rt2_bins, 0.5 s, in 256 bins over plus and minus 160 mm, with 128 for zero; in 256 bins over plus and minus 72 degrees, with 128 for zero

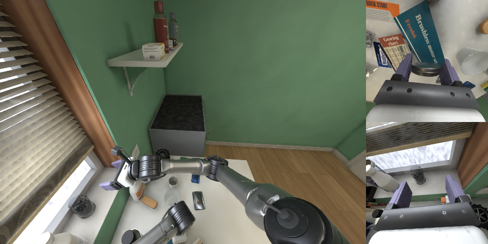R 579 -144 354, 80 47 -36, 50 -86 0, 77. L 303 -169 121, 12 11 -99, 70 -72 0, 61. Base. Camera 206 -74 809, 42 -68 -60, -85 -53 0

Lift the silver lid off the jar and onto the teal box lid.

0 120 121 129 128 128 128 47 127 126 125 127 129 129 113 128 128 128
